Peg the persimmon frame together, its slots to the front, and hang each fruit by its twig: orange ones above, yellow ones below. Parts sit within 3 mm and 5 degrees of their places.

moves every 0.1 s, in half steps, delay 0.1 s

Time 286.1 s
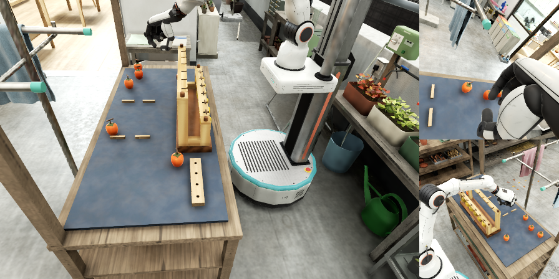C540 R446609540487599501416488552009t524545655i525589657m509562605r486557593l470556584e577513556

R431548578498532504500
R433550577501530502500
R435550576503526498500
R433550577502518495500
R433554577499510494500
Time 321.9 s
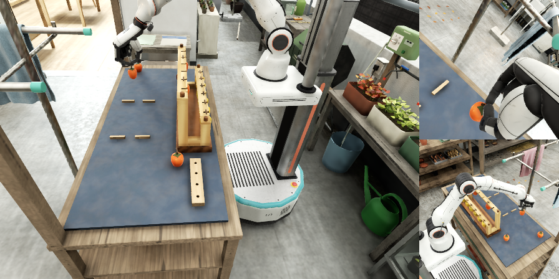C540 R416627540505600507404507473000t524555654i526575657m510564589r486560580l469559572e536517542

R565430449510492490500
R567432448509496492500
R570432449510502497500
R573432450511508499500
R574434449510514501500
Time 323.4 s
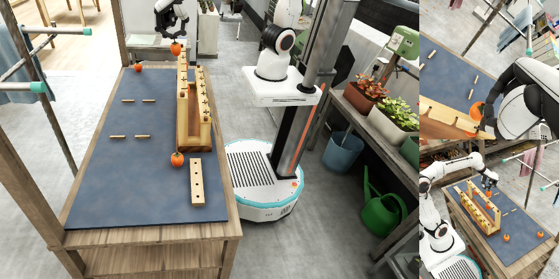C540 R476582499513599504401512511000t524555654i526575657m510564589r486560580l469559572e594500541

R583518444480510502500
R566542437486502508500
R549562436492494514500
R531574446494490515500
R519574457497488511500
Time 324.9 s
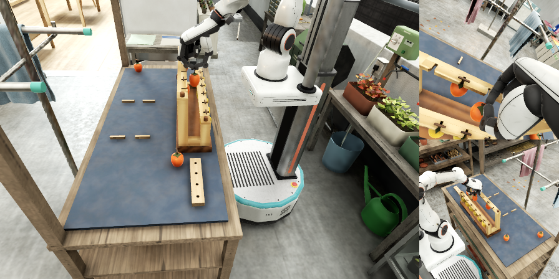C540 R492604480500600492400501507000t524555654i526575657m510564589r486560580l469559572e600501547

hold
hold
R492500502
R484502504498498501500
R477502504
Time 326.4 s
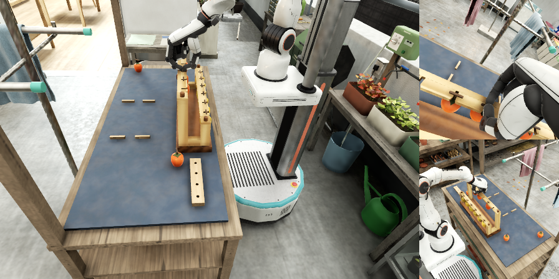C540 R481606479500600492400501506000t524555654i526575657m510564589r486560580l469559572e592500541

hold
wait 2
R501500502
Rt500503499i500497499
Rt500499500i500499500
Ri500501500
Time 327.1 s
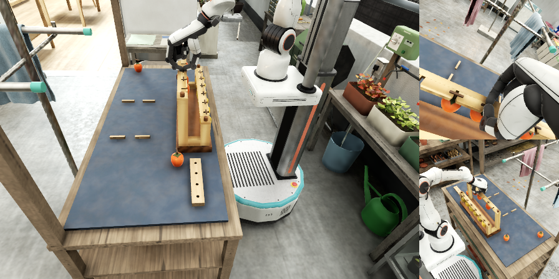C540 R481606479500600492400500506000t524555655i526575657m510564589r486560580l469559572e592500541

Rt500498500i500502500
Rt500497500i499505500m500499502r500499501l500499501
Rt500492500i499510500m500498507r500499502l500500504
Rt500491500i498511500m500497511r500498509l500498504
Rt500494500i499508500m499498510r500499507l501497508
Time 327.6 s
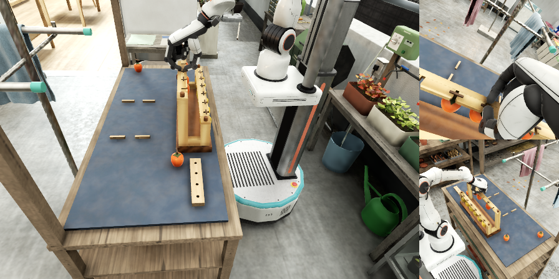C540 R481606479500600492400500506005t524547655i525585657m510562596r486559583l469558576e592500541

Rm499500504
Rm500500503r500500503l500500504
Rm500500503r500500503l501500503
Rm500500503r500500503
R499490503m500501503r500500503l501500502
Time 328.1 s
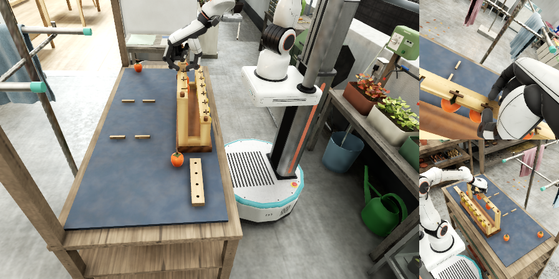C540 R481606479500600492400500506009t524545655i525589657m509561603r486558591l470556583e592500541

R498472505m500501503l500500502
R489466520502500496500r500499502l500500501
R474476540505498493500
R458492560507494489500
R448498578509494488500
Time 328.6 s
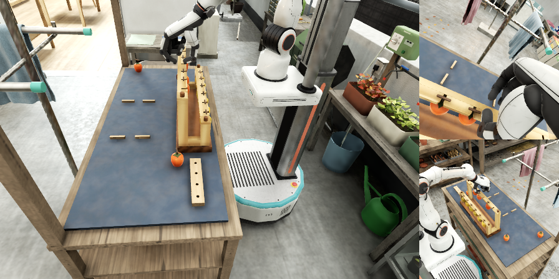C540 R476601487505600495400505504009t524545655i525589657m509562605r486557594l470556585e591500540

R442504588509492488500
R443508590508490491500
R444514592507488496500
R446520591504486500500
R447526590502484503500
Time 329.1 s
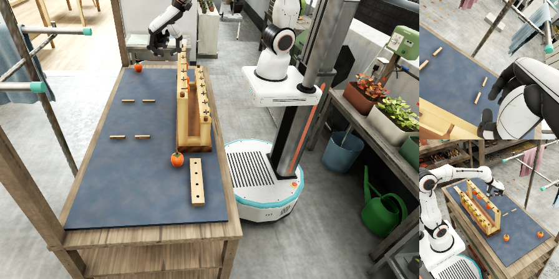C540 R461604511514599502401514494009t524545655i525589657m509562605r486557594l470556585e579500536

R446530591500484504500
R447530590500484504500
R449530589499482507500
R450532590499482507500
R450532590498484505500
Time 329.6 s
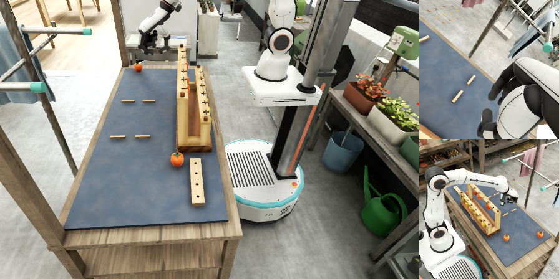C540 R445612536510599503403511477009t524545655i525589657m509562605r486557594l470556585e563503540

R449532589498484505500
R448532587498482505500
R450532586498482505500
R450532586498482505500
R449532589498482505500
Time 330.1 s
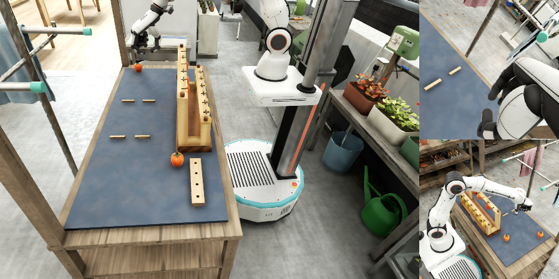C540 R430621560507600502408507461009t524545655i525589657m509562605r486557594l470556585e544513550

R450530586498484505500
R450530586498484505500
R449530589498484505500
R450532586498484505500
R450530586498484505500
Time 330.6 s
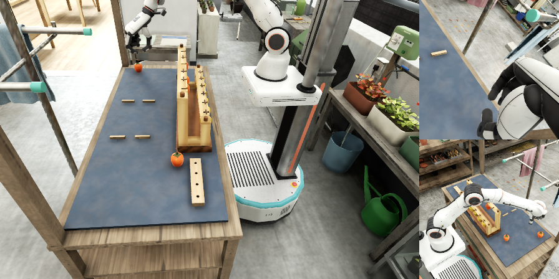C540 R415630584503600501416503446009t524545655i525589657m509562605r486557594l470556585e526531566

R455530578498484505500
R459532569498486505500
R468534553500490504500
R484534528500496504500
R494524510
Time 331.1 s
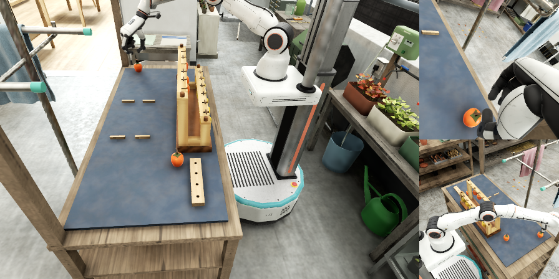C540 R405640600500600499423500437009t524545655i525589657m509562605r486557594l470556585e516555577

R498510501501500502500
hold
hold
hold
hold
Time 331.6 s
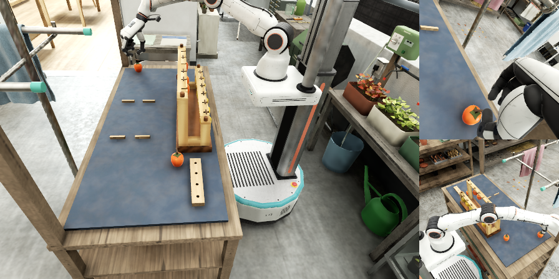C540 R404641601500600499423499437009t524545655i525589657m509562605r486557594l470556585e515557577

hold
R504498495
R504496495
hold
hold
hold
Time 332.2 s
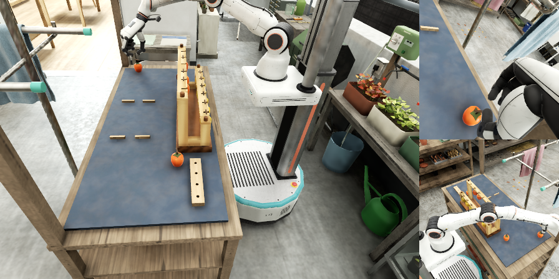C540 R404641600500600499423499437009t524545655i525589657m509562605r486557594l470556585e516556577

R505514502t500501500i500499499
R508530502500498500500t500503499i500496498m500500498r500500499l501500499
R507536501t500502500i500498500m499500500r499500500l501500500
R503528498i500498500
R502514499t500503499i500497499m500500498r500500497l500500498
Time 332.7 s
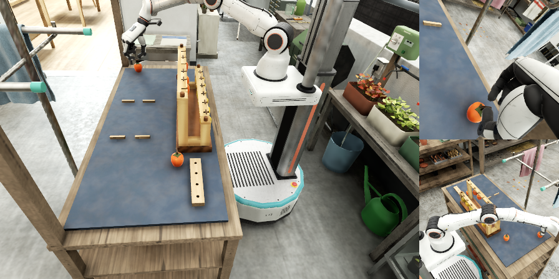C540 R405648601500600499423500436006t524547654i525587657m508561605r486557593l470556584e515558578

Rt500500501i500499500m500501501r500500501l500500501
Rt500499500r500500501l500500501
Rt500499501i500501501r500500502
Rt500502500i500497500m500500501
Rt500505500i500495500
Rt500505500i500495500
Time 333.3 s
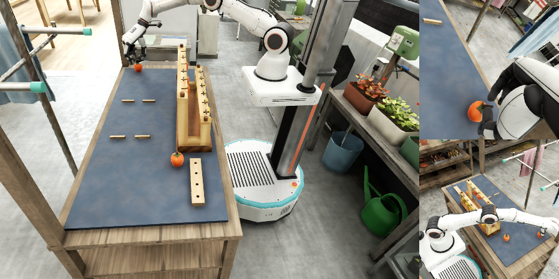C540 R405649601500600499423499436002t524549655i525584657m509562605r486557594l470556585e515559578

Rt500504500i501495500
Rt500503500i501494500
Rt500503500i501494500
Rt500503500i500494500
Rt500504500
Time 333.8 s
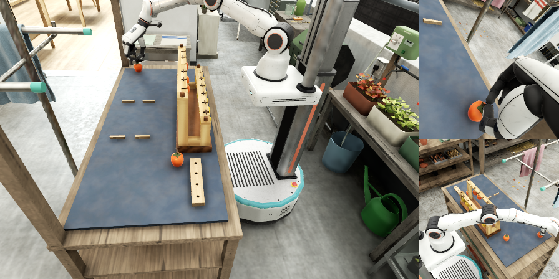C540 R405649601500600499423499436000t524554655i526577658m509561605r486557594l470556585e515559578

Rt500501499i500498498l501500499
Rt501503498i501496497m500500497r500501497l501500497
Rt501502498m500500495r500500496l501500496
Rt501503498i501495498r500500496
Rm500500495r500500496l500500496
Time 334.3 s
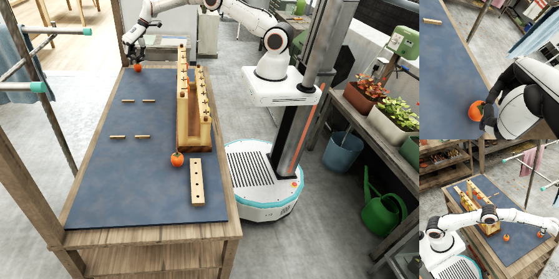C540 R405649601500600499423499436000t525555654i527575657m509562601r486557590l470556581e515559578

Rm500500496r500501496l500501497
Rt500503499m500500496l500501497
R503490498m500501498r500501498l500501498
R503480498
R502472499
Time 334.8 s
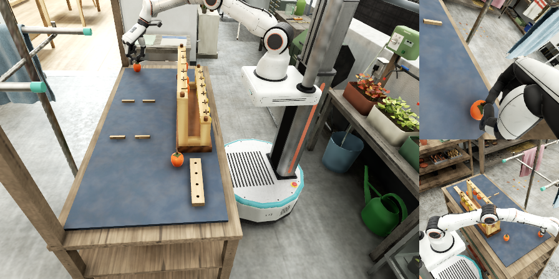C540 R405647601500600499423499436000t525555654i527574657m509562596r486558586l469557577e515558578

R502470499t500505498m500500499r499501498
R502470499i501496497m500500497r499501497l500501498
R501474497
R501482497t501506498i501494497m500501496r500501497l501501497
hold
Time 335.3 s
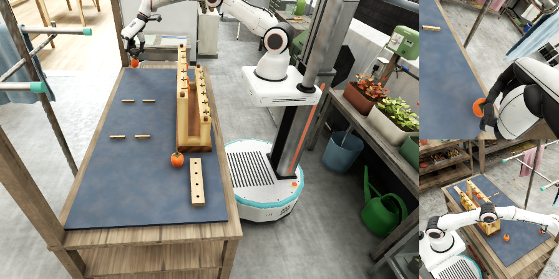C540 R405641601500600499423499436000t524556654i527575657m509563593r485559583l469558575e516555577

Rm500501497r500501497l500501498
hold
R505496497502500499500r500502498l500501499
R519488489505498497500
R535476476510494494500
R553462463516492491500
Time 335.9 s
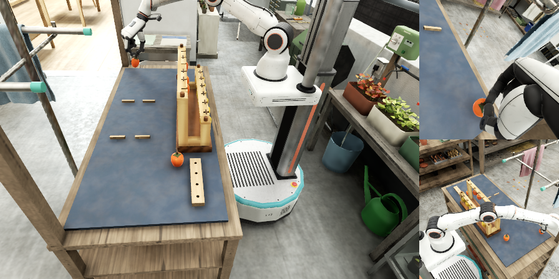C540 R408640599502600502424502435000t524556655i527575657m509564590r486561580l469560573e518549575

R568456457519492489500
R578450451519494489500
R580450450517498490500
R584450450516506491500
R586452453513512495500
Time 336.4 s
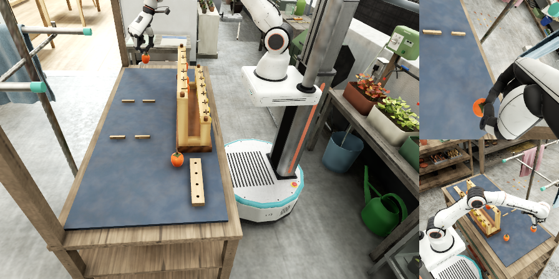C540 R427628588509598519427519434000t524556655i527575657m509564590r486561580l469560573e534523561

R585452456509520500500
R586452458504528502500
R589452454501530506500
R589454454500530509500
R586456453498528513500
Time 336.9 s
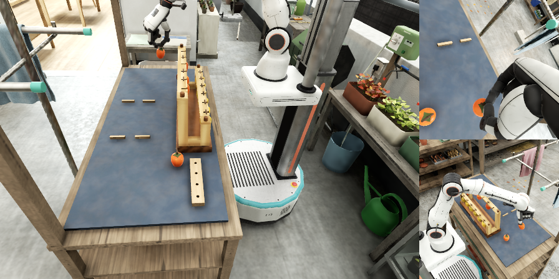C540 R451616577509597522413519454000t524556655i527575657m509564590r486561580l469560573e562504547

R586458453496524514500
R585460452494524510500
R584460450492526507500
R580460450491528500500
R578462451489530493500
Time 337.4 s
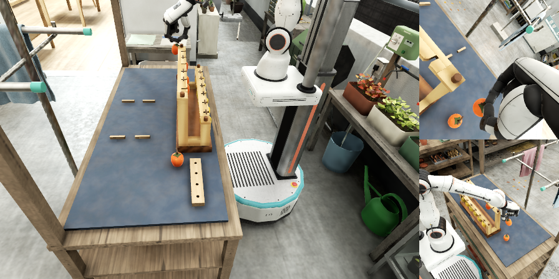C540 R474605563503599516403506477000t524556655i527575657m509564590r486561580l469560573e596500535

R569466443488530491500
R561470429484530493500
R540478417481524499500
R519488416481518506500
R503504425483514507500
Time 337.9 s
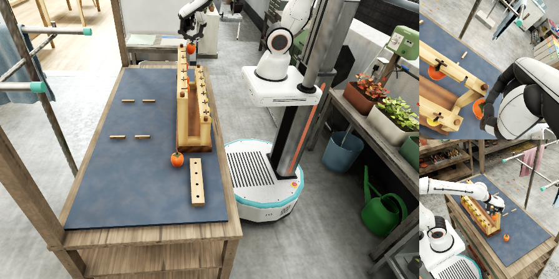C540 R490598544506600501400506501000t524556655i527575657m509564590r486561580l469560573e618505534

R496516440486508508500
R494526465491504505500
R498530485495502503500
R500522496
hold
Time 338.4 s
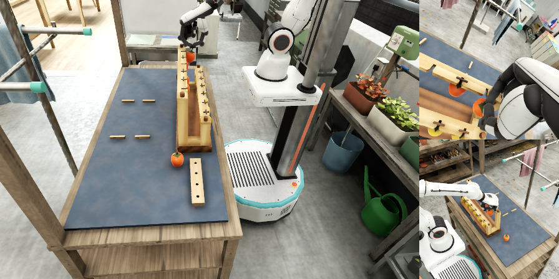C540 R489604532501600492400501507000t524556655i527575657m509564590r486561580l469560573e619506536

hold
hold
hold
R498500501
R497500502
